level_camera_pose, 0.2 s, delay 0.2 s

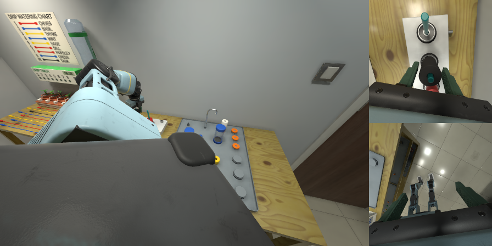R 292 259 -139, 0 100 0, 41 0 -91, 110. L -335 494 716, -15 98 9, 52 0 85, 52. Base. Head 66 39. Camera 607, 0 63 77, 100 0 0
R573565215500600500541500409110 L416624429485598509552500585052 B500500500 E500500

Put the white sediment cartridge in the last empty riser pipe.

L416614429485598509552500585052
